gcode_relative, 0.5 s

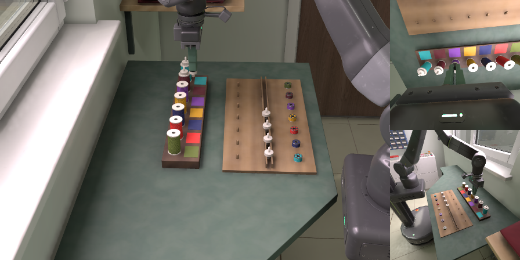R 562 -362 137, 0 0 -100, -11 99 0, 4. Camera 308 893 813, 16 -81 -57, -98 -18 -2

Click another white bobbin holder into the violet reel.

G91 G1 X25.6 Y2.0 Z-11.4 A0.0 B0.0 C0.0 S0.0
